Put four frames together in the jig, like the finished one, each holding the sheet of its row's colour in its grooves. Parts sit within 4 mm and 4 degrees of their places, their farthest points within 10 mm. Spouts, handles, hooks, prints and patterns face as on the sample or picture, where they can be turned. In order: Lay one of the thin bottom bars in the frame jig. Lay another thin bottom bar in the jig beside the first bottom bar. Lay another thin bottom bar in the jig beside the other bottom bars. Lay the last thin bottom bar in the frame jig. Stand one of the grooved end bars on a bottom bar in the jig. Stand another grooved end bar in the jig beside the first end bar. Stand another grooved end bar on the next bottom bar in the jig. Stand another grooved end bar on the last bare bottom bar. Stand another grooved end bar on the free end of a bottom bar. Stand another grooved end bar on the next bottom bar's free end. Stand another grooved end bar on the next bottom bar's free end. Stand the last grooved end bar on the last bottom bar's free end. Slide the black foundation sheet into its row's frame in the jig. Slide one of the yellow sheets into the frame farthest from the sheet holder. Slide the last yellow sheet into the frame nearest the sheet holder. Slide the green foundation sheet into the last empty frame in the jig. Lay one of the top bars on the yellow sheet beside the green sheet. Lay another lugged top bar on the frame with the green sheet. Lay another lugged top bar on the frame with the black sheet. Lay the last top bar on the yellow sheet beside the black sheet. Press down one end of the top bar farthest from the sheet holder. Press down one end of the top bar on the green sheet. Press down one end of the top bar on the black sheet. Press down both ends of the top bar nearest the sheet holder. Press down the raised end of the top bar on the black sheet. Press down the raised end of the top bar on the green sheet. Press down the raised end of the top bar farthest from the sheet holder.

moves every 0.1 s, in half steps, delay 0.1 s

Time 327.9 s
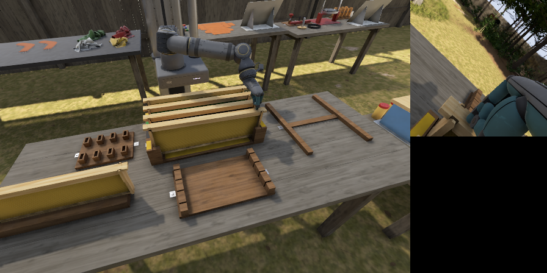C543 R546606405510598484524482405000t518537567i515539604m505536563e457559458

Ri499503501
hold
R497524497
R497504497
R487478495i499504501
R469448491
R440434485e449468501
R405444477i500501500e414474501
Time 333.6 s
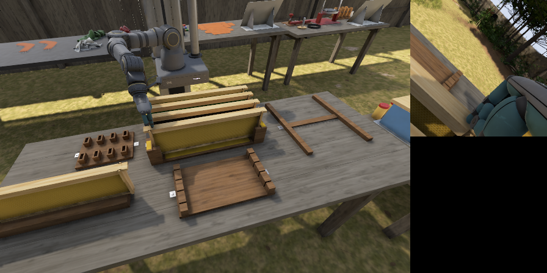C543 R446605379509598484524483404000t518537567i515538604m505536563e397564481

R502540500
Ri499502501
Ri499503501
Ri499503501
Ri499505501
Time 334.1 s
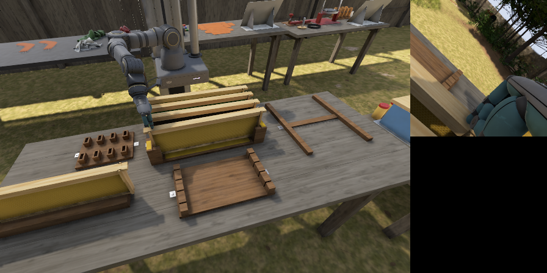C543 R445607380509598483523482405000t518537567i515538604m505536563e397565481

Ri498508502
R504522499
R504502499i498509502e500504500
R502482509i499506502
R495458530i498507502
R487450561
R477466587i500499500
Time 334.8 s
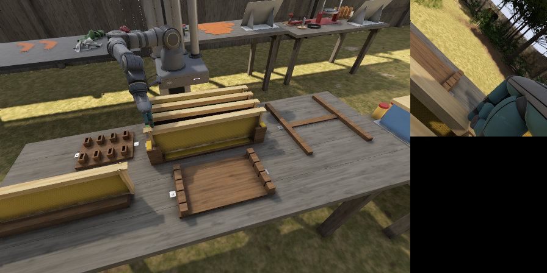C543 R445604382509598485524483404000t518537567i514544606m505536563e396564482

R477498585i501496499e458492571
R484524562e468512552
R493536533e481516531
R499540514e491518512
R501538504
